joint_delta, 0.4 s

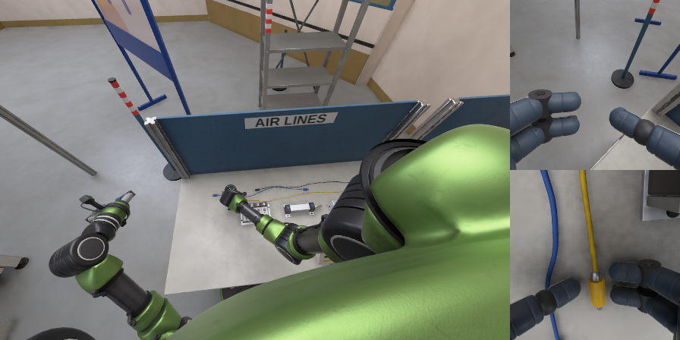R joints -23 3 76 -32 -50 -120, 511 -78 1, 2 6 -100, -94 35 0, 23, tips 0 -21 129, 12 20 131, -12 20 131. L joints 18 -11 144 36 -78 86, 507 310 400, 75 34 -57, 42 -91 0, 24, tips 0 21 129, 12 -20 130, -12 -20 130. Torso joints 816. Base. Camera 96 -30 949, 49 -24 -84, -44 -90 0

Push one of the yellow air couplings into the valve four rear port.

R503504480501518503501t500499501i500500500m500500500 L499503498499500501501t500500500i500500500m500500500 B500500500
